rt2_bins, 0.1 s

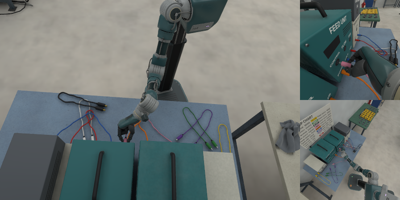R 556 -547 159, 60 -21 -77, -33 -95 0, 5, tips 16 33 125, 16 60 125, 7 45 63, -10 43 56, -22 42 50. Base. Camera 854 -593 1108, -44 21 -87, 31 95 8

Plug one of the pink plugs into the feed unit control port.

0 129 128 128 128 128 128 255 128 128 128 128 128 128 128 128 128 128 128 128 128 128 128 128 128 128
